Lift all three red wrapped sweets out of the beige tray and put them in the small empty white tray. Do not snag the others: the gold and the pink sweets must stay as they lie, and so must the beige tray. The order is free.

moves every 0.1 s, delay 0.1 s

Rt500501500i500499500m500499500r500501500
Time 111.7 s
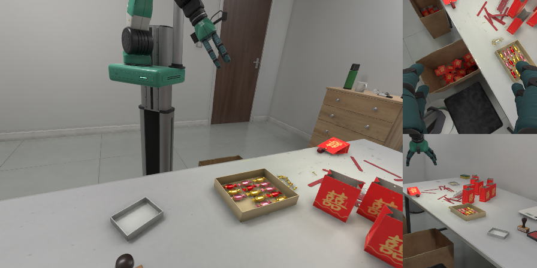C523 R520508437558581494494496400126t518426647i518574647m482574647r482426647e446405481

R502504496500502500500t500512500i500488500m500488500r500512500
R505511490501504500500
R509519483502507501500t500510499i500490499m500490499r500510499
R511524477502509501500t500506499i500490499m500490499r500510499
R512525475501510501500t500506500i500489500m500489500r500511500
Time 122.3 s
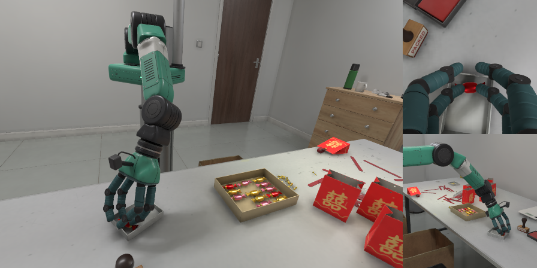C523 R463591331473585455414500552018t518483647i518517646m482517647r482483647e458491415

hold
R500491500
R501480500500499500500
R506467503501496500500
R513461509501492501500
R525464517501488501500
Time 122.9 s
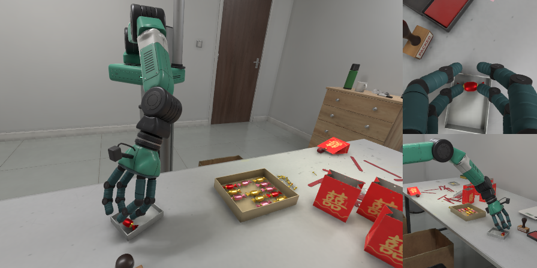C523 R464584331474585454413500550020t518482647i518518646m482518647r482482647e458484415

R536474525501486501500
R543485530502485501500
R546491532502484500500
R547495533502483500500
R547497533501483500500
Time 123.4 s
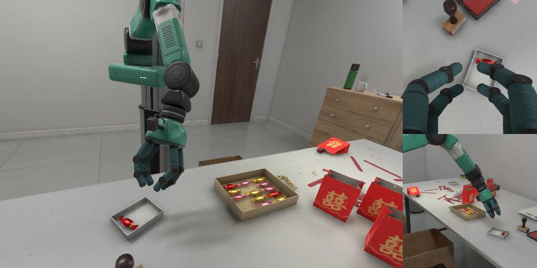C523 R481573342484586451404498529020t518482647i518518646m482518647r482482647e466468422

R547500533501483501500
R547501533502482501500
R547502533502483501500
R547502533502483500500
R546505533501484500500
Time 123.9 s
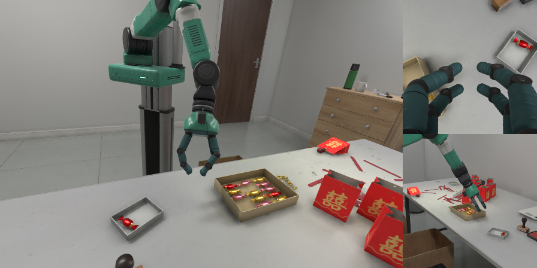C523 R505572357497587450400497500020t518482647i518518646m482518647r482482647e477463431

R544508532501485500500
R539512528501487500500
R534514523501489500500
R524515517501492500500
R516515512501494500500
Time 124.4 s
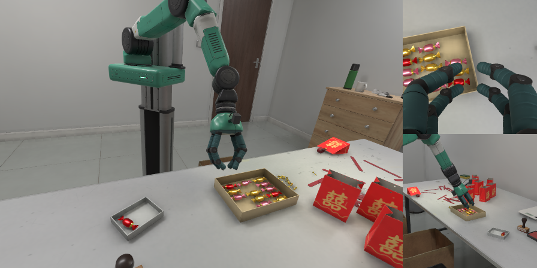C523 R526576371508588452403496476020t518482647i518518646m482518647r482482647e486465438

R509510506501496500500
R504505502
hold
hold
hold
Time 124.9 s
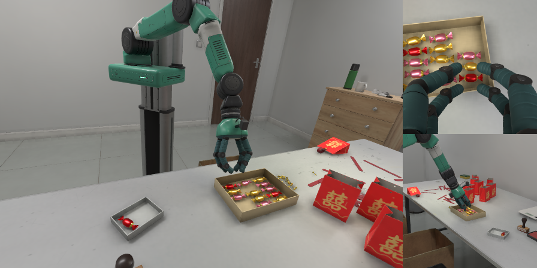C523 R531581374511588454405497471020t518482647i518518646m482518647r482482647e489469439

R502506494499500501500
R503512489498500503500
R503518489498500504500
R503519494499500503500
R501517498
R501514499
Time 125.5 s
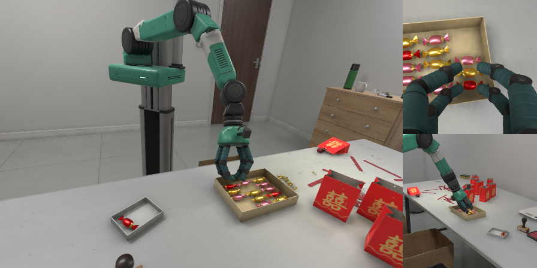C523 R532586370507588453405492471020t518482647i518518646m482518647r482482647e491477438

R500511500
R500508500
R500505500
hold
hold
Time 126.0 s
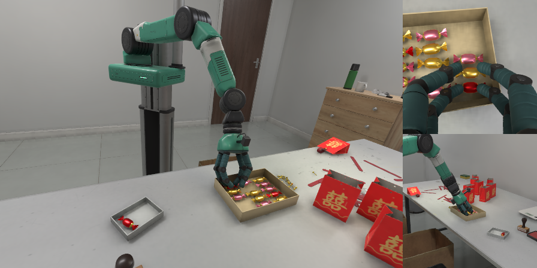C523 R532591370507588452405492471020t518482647i518518646m482518647r482482646e491481437

Rt500506500i500495500m500495500r500505500
hold
Rt500506500i500495500m500495500
Rt500506500i500495500m500495500r500505500
Rt500506500i500495500m500494500
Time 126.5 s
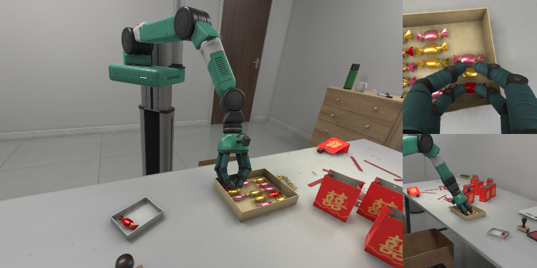C523 R532591370507588452405492471009t518489647i518513647m482514647r482487646e491481437

Rt500506499i500495500m500499499r500505500
Rt500504500i500495500r500500499
Ri500495500r500500499
R500501500t500502499i500496498m500492498r500505498
Rt500503498i500495497m500491498r500507498
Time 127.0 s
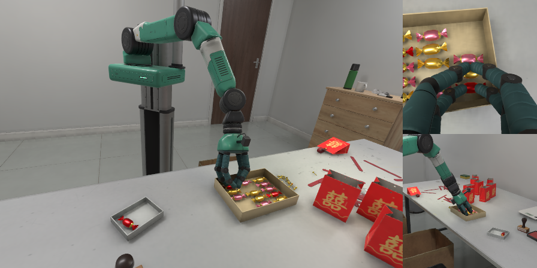C523 R532591370507588452405492471000t518494647i518508647m482515647r482488646e491481437

hold
Ri500496498
hold
hold
R500490500
R499478500
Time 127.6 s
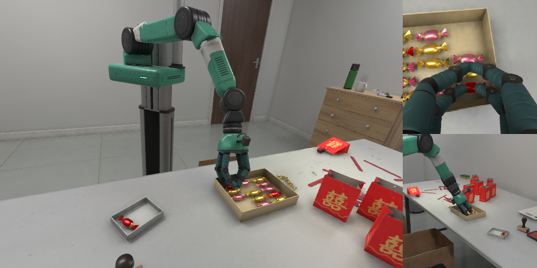C523 R532591370507588452405492471000t518495646i518508646m482514648r482488647e491481437

R496463497499503500500r500507498
R488458493499506500500
R474464484499511499500
R460475476500514499500
R450486470499518499500
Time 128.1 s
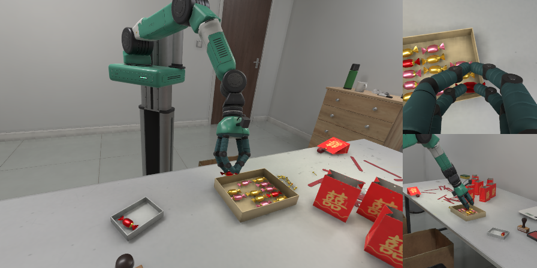C523 R528576368504587451403492478000t518495646i518508646m482513648r482487647e488468438

R448492469499519498500
R448497469498520498500
R447499469498520498500
R448502469498520499500i500497498
R447503469499521498500
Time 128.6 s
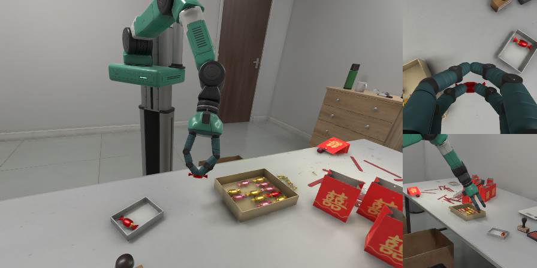C523 R502572354491586450401495509000t518495646i518508646m482513648r482487647e476465430

R449506469499520498500
R449509470498519498500
R454516473498517499500t500502499
R461521477498515499500
R472523483499511499500
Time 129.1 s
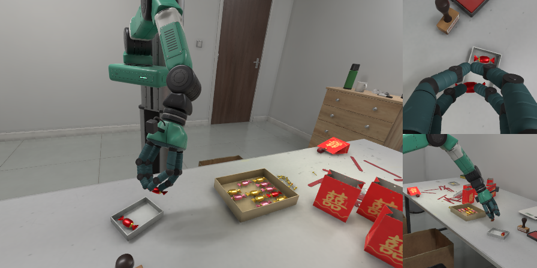C523 R476576340478585453409499541000t518495646i518508646m482513648r482487647e465472421

R481521489499508500500
R490513495499504500500
R497506499
hold
R501500500500500500500
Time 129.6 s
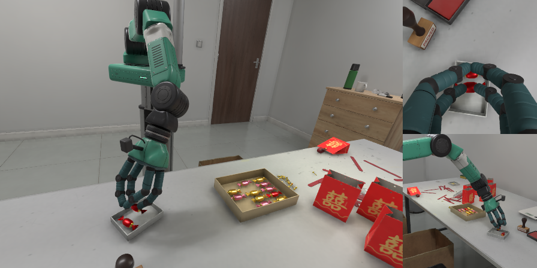C523 R467584336473585455414500551000t518495646i518508646m482513648r482487647e461481417

hold
hold
hold
R500506500
R500513500
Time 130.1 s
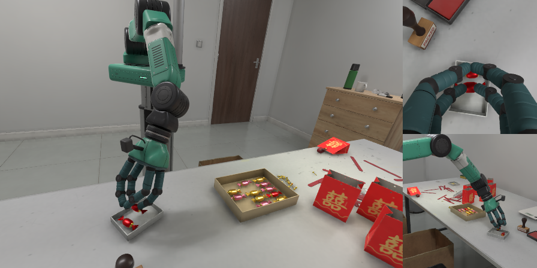C523 R467584336473585455414500551000t518495646i518508646m482513648r482487647e461481417

R500516501
R500514501
R500510500
R500508500
Ri500496499
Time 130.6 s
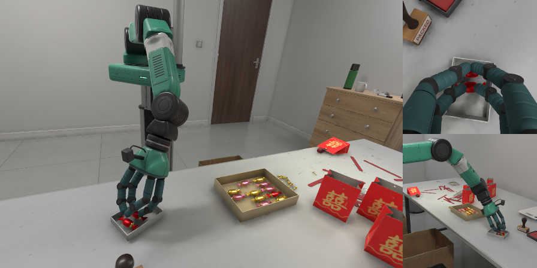C523 R467590336473585455414500551000t518495646i518508646m482513648r482487647e462486416

R500502500
hold
hold
hold
Rt500501499i500497498m500494497r500506497
Rt500496500i500502499m500498498r500502498
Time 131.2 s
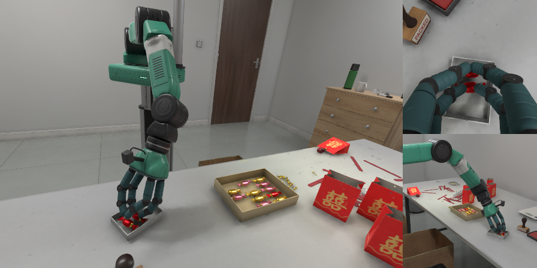C523 R467591336473585455414500551000t518495646i518508646m482513648r482487647e462487416

Rt500490500i500508500m500503499r500497499
Rt500489501i500510501m500504500r500495500
Rm500505500r500495500
Rt500496500m500503500
Rm500501500r500499500
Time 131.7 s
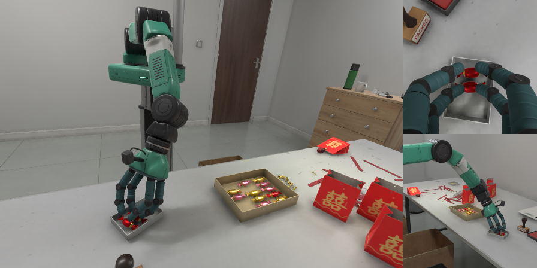C523 R467591336473585455414500551017t518484647i518516646m482517647r482483647e462487416

hold
R501493500
R501481500500499500500
R507468502500497499500
R516460507499493499500
R530462513499489499500
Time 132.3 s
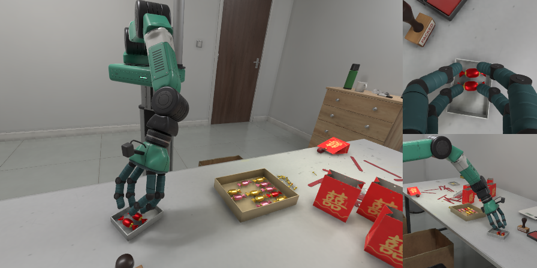C523 R468585336474585454414501550020t518482647i518518647m482518647r482482647e462482417

R543472518499486498500
R551484521499485498500
R554492522499485498500
R556496523499484498500
R557498523498483497500
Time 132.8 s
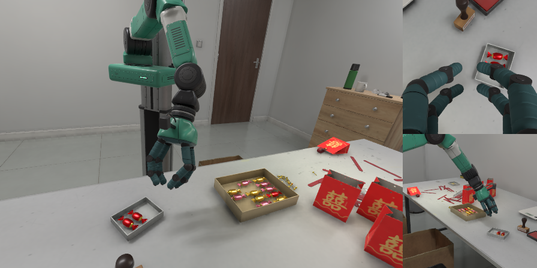C523 R489572343487584448405504530020t518482647i518518647m482518647r482482647e469468424

R556499523498483497500
R556499523498483497500
R556500523499483497500
R556501523499483497500
R555501522498483497500
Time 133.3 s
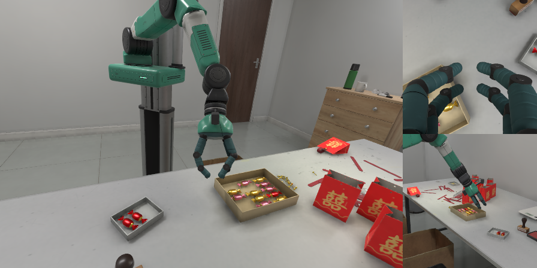C523 R517572354506583444400509502020t518482647i518518647m482518647r482482647e480467432

R556502522498483497500
R556504523498484497500
R556506522499485497500
R550509520499487498500
R544512517499488498500
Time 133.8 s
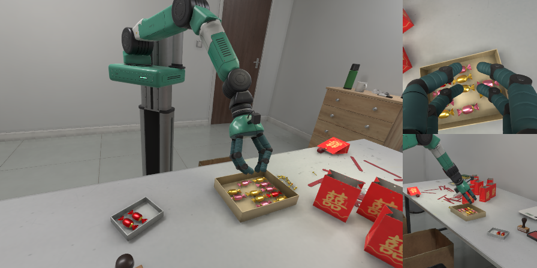C523 R545573364524581446404512475020t518482647i518518647m482518647r482482647e490473438

R533515514499491498500
R523516509499493498500
R514512505
R506507502500498500500
hold
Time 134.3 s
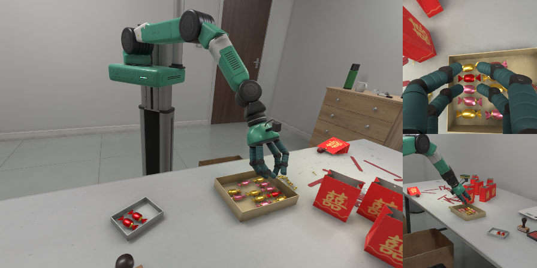C523 R561580369534579449409514462020t518482647i518518647m482518647r482482647e495483441

hold
hold
R505504493
R509509487499501501500
R509517487
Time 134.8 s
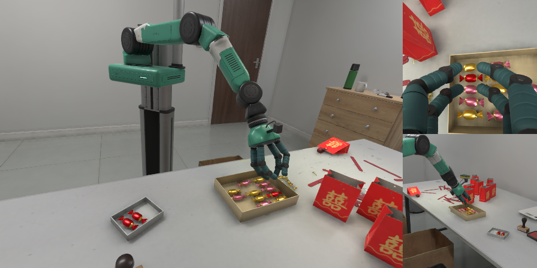C523 R562580369534579449409514461020t518482647i518518647m482518647r482482647e496485441

R506520492
R503519496
R501515498
R500512499
R500509500
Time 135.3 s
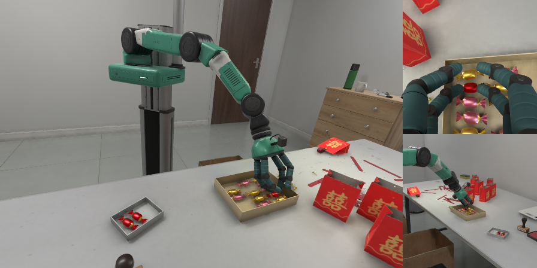C523 R564589365532579449409513462020t518482647i518518647m482518647r482482647e496499440

hold
hold
R500501500
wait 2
Rt500505500i500495500m500495500r500505500
hold
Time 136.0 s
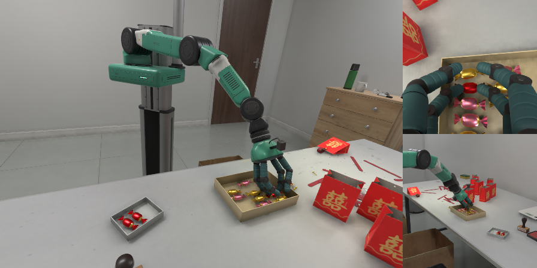C523 R564591365533579449409513461020t518482647i518518647m482518647r482482647e496501440

Rt500505500i500495500m500495500r500505500
Rt500505500i500495500m500495500r500505500
Rt500505500i500495500m500495500r500505500
Rt500505500i500495500m500495500r500501500
Rt500505500i500495500m500499500r500501499
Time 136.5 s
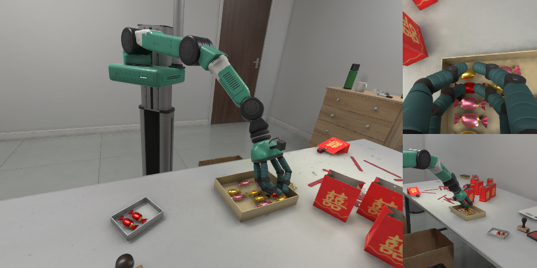C523 R564591365533579449409513461005t518490647i518511647m482512647r482486648e496501440

Rt500502500i500497500m500497499r500504499
Rt500502499i500495498m500493497r500509497
hold
hold
Ri500497498
Rt500502499
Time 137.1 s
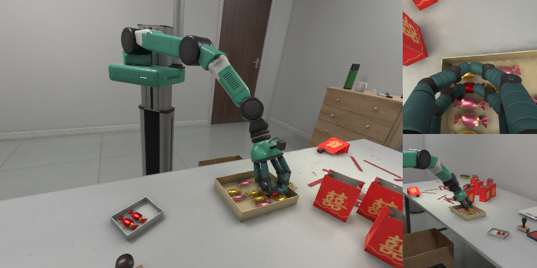C523 R564591365533579449409513461000t518493646i518506646m482512647r482485648e496501440

R500500500
R500491500
R499479500
R496464498500502500500
R488458496501505501500
R472464491501509502500
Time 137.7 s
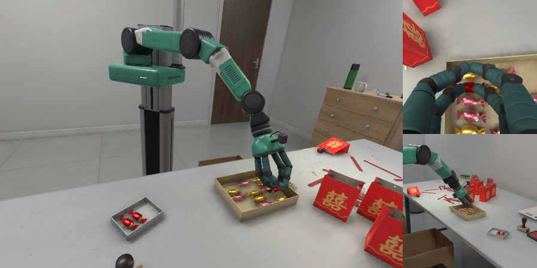C523 R564584365532579448408513462000t518494646i518507646m482512647r482486648e496494440

R456474487501512502500
R446486484502515502500
R443492483502516502500
R442497482502517503500
R443498482502517503500
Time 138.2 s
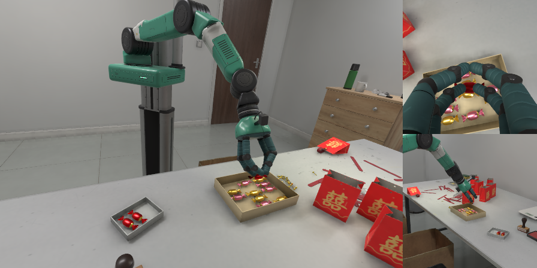C523 R543572359519581445402511482000t518494646i518507646m482512647r482486648e489475437

R444499483502517503500
R443499483502518503500
R442501483502518503500
R443501482502518502500
R443502482502517502500
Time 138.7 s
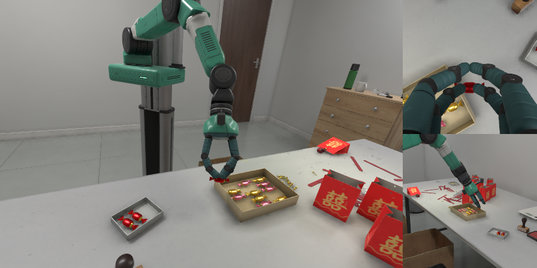C523 R514572352500584445401507511000t518494646i518507646m482512647r482486648e480469431

R443503482502517503500
R443507483502517503500
R445510484501516503500
R449516485501515502500
R458520487501512502500
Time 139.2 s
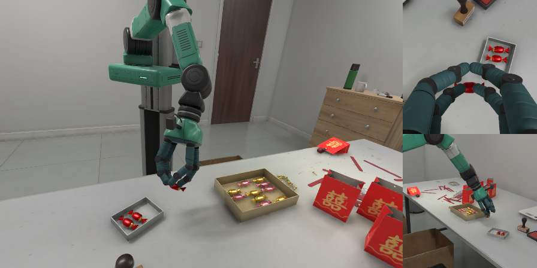C523 R486574344482585450408503538000t518494646i518507646m482512647r482486648e470470424

R469523491501509502500
R480521494501507501500
R490513497
hold
hold
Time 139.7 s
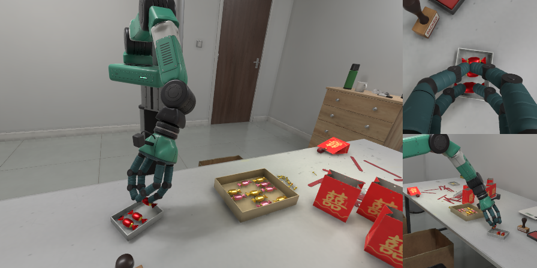C523 R471583341473585455414500552000t518494646i518507646m482512647r482486648e464478419

R501500500
hold
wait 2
R500507500
R500513500
R500516501
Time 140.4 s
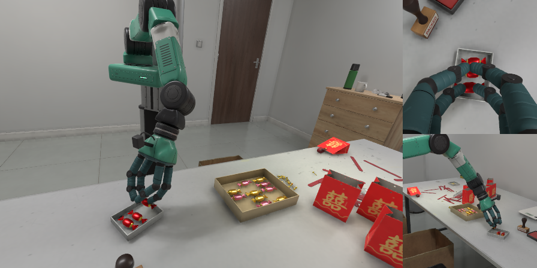C523 R472584341473585455414500551000t518494646i518507646m482512647r482486648e465479419

R500513500
R500510500
R500508500
R500505500
hold
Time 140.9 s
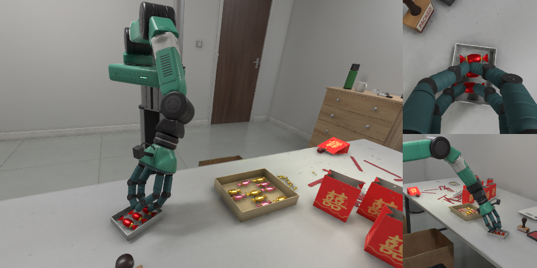C523 R471590341473585455414500551000t518494646i518507646m482512647r482486648e465484418

hold
hold
Rt500498499i500500499m500496498r500506497
Rt500493500i500506500m500502499r500501498
Rt500490501i500510501m500505500r500497499
Rt500491501i500510501m500505500r500496500
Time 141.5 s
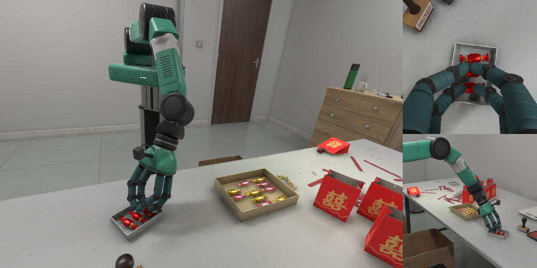C523 R472591341473585455414500551001t518491646i518508645m482513647r482486647e465485418

Rm500504500
hold
hold
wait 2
R500489501t500489500i500512500m500512500r500488500
R500477502t500477500i500524500m500524500r500476500
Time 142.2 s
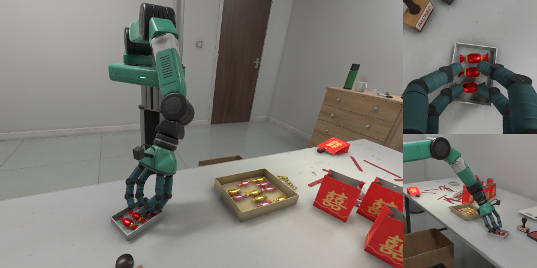C523 R472591341473585455414500551020t518482647i518518646m482518647r482483647e465485418

R499466503t500478500i500523500m500523500r500477500
R498464506
R497463509
R496463512
R494466516
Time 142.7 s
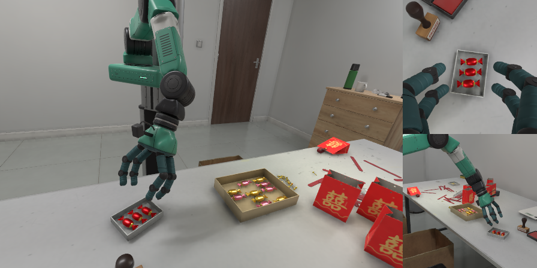C523 R471576343474585455414500551068t518458647i518542647m482542647r482458647e464471421

R493469519500501501500
R492473523
R491476524
R492482522
R493488518
